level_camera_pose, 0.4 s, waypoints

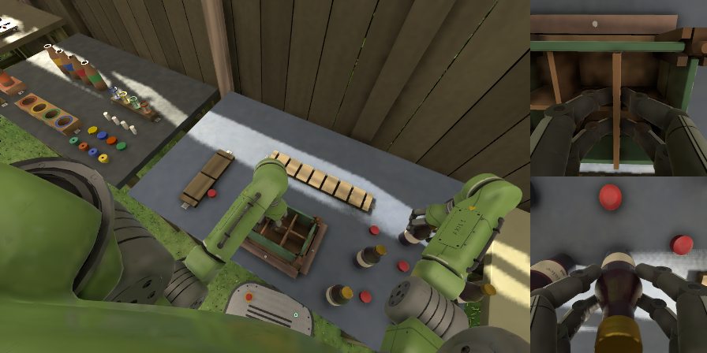R 495 698 226, 0 100 0, -87 0 50, 34, tips 19 -25 147, 18 25 147, -18 25 147, -18 -24 147. L 17 703 267, 2 100 -2, -86 2 52, 0, tips 19 6 146, 18 -10 146, -18 -9 146, -18 7 146. Base. Camera 799, 0 85 52, 100 0 0
R624674306500600500413500550034t500500500i500500500m500500500r500500500 L504676317502600498414502552000t500500500i500500500m500500500r500500500 B500500500

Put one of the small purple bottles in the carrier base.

R624675306500600500413500550016t500520493i500473489m500475490r500526489 L504683317502600499414502551000t500478487i500532480m500532480r500470481
